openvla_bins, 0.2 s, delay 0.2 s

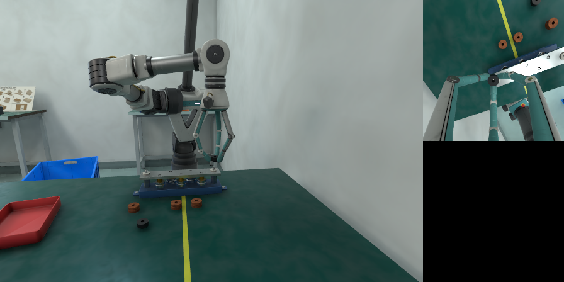R 10 50 694, 0 97 23, -72 -16 67, 22, tips 0 -17 199, 15 8 199, -15 9 199. Base. Camera 329, 0 -97 -24

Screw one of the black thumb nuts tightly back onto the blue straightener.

128 129 129 128 121 127 10 128 128 128 128 128 128 128 128 128 128 128 128
